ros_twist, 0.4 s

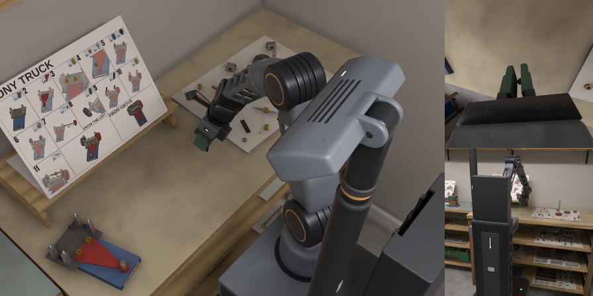R 471 -70 94, 27 32 -91, 22 -94 -26, 11. Base. Camera -205 616 1186, 43 -49 -76, -75 -66 0

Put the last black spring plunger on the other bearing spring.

twist: {linear: {x: 0.039, y: 0.176, z: 0.013}, angular: {x: 0.09, y: 0.45, z: -0.78}}
gripper: {position: 0.010}
cmd_vel: {linear: {x: 0.000, y: 0.000}, angular: {z: 0.000}}
